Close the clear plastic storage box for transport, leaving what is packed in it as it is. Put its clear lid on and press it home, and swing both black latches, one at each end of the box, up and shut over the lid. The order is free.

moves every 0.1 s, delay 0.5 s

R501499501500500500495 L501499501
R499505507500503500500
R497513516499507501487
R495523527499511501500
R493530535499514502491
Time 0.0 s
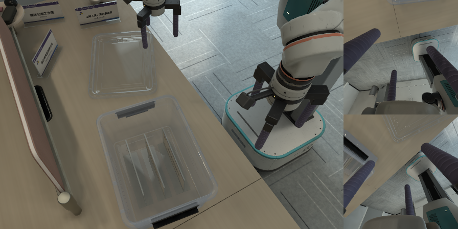C555 R486670446500600500452500588116e560583508 L555645340500600500452500588116e632575402

R491534539499516502500
R491535539499517502492
R491535539499517502500
R492536540499517502491
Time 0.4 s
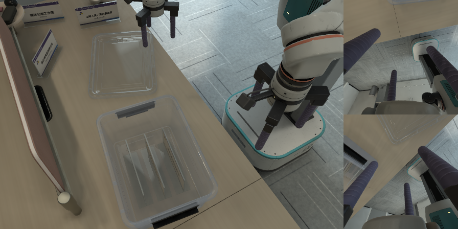C555 R484678454499600499464500593097e560582510 L555645340500600500452500588116e632575402

R492536540499517502500
R492535540499517502493
R491536539499517502500
R491538536499517502500
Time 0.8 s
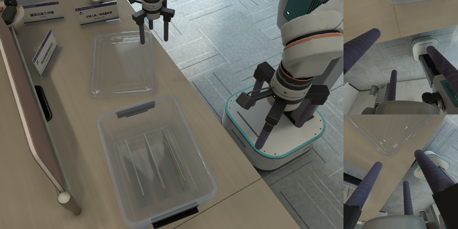C555 R480692469496600499486501599085e559582513 L555645340500600500452500588116e632575402

R493542531499517502500
R495544525499516502500
R497539518499514502500
R498529512500511502500
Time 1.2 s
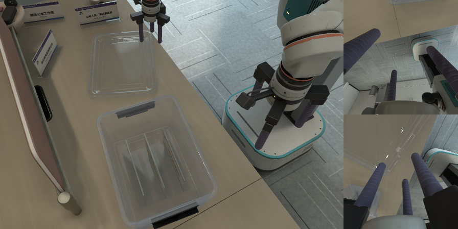C555 R476711489493600498515503599068e554584516 L555645340500600500452500588116e632575402

R499517508500506502500
R501506503500502501500
hold
hold
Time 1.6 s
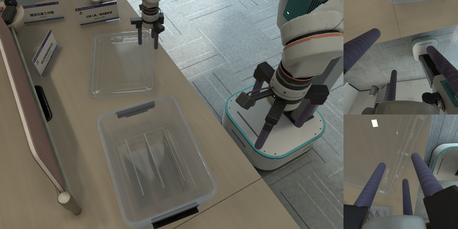C555 R473729498491600498538505592068e545592515 L555645340500600500452500588116e632575402

hold
hold
L501499501
R501498501
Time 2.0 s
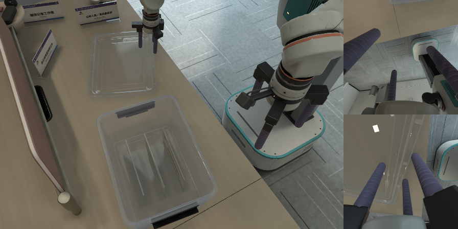C555 R473733500490599499541505591068e543594514 L555645340500600500452500588116e632575402

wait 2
R501500500
R500507500
R499513500
R500513500
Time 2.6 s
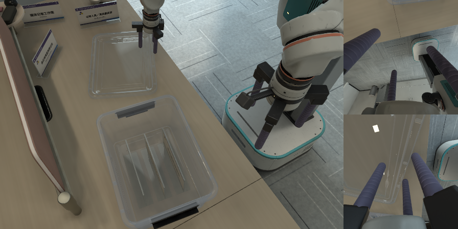C555 R473732500490599499541505591068e543594514 L555645340500600500452500588116e632575402

R501510501
R501507501
R501504500
R501503500
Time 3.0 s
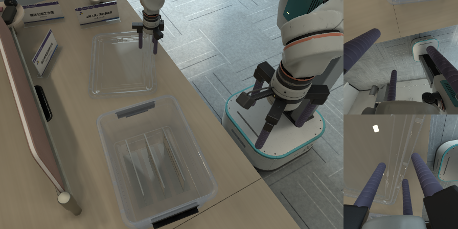C555 R473736500490599499541505591068e542596513 L555645340500600500452500588116e632575402

R501503501
R501503501500500500460
R500503501500500500460
R500503501500500501460
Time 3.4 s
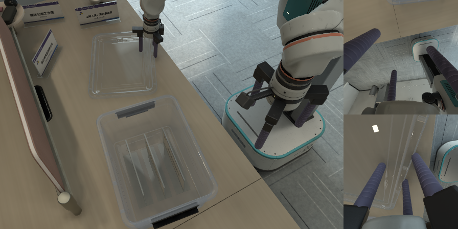C555 R473739500490599499541505591068e540598513 L555645340500600500452500588116e632575402

R498503501500500502460
R501502501500500501490
R501502501500500500490
R501502501500500500490
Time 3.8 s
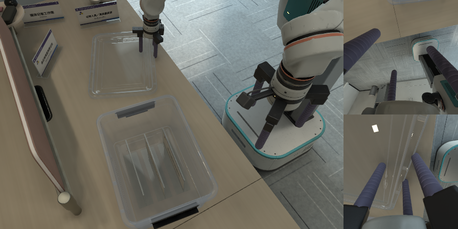C555 R473740500490600499541505591042e540599513 L555645340500600500452500588116e632575402

hold
hold
hold
hold
Re496503503
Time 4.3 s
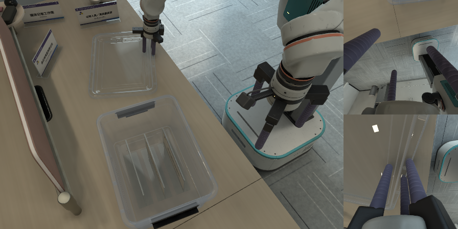C555 R473740499490599499541505591037e540599512 L555645340500600500452500588116e632575402

Re494503510
Re493503514
Re492503515
Re492503516
Re492504517
Re492505518
Re492505518
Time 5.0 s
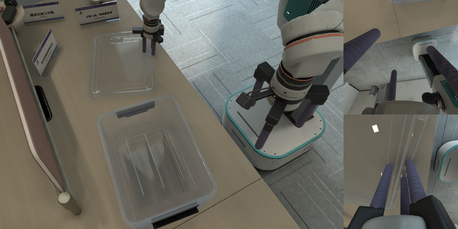C555 R473740499490599499541505591037e538599516 L555645340500600500452500588116e632576402

Re491506519
Re491506520
Re491507521
Re492508521
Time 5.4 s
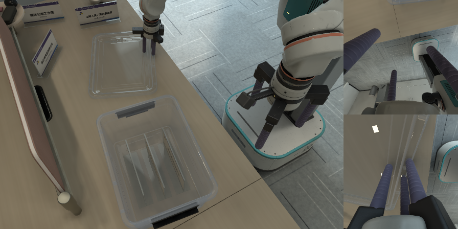C555 R473740499490599500541505591036e536599523 L555645340500600500452500588116e632575402

Re492509522
Re492510522
Re491511523
Re491512524
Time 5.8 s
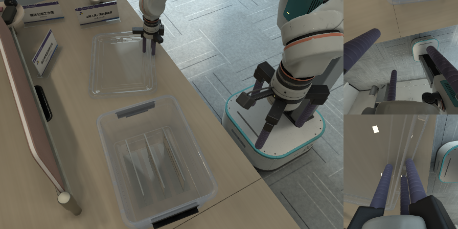C555 R473740499490599500541504591036e534600531 L555645340500600500452500588116e632575402

Re491514524
Re492515525
Re492516526
Re492517526
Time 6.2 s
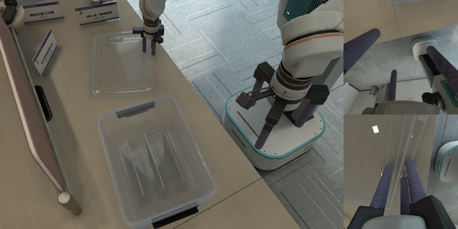C555 R473740499490599500541504591036e532602539 L555645340500600500452500588116e632575402

Re492519526
Re493521526
R501497501e496516523
R501485501e502504517
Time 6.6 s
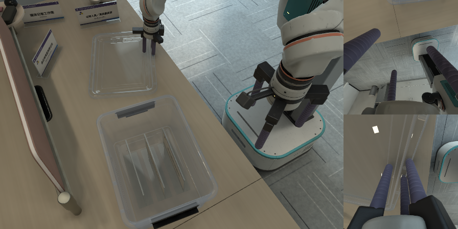C555 R473740499489599500541504591036e529606549 L555645340500600500452500588116e632575402

R501469500e508492513
R501455500e513484511
R501447499e515481510
R501446499e515481508
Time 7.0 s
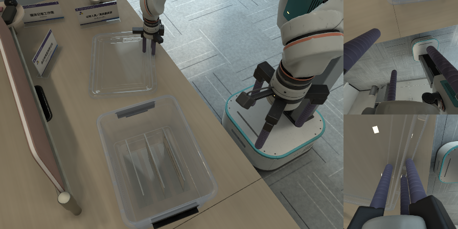C555 R473740500489599500541504591037e528612559 L555645340500600500452500588116e632575402

R502447497e514482505
R503448492e513483500
R505450484500499501500e511483493
R508456473500498501500e508484484
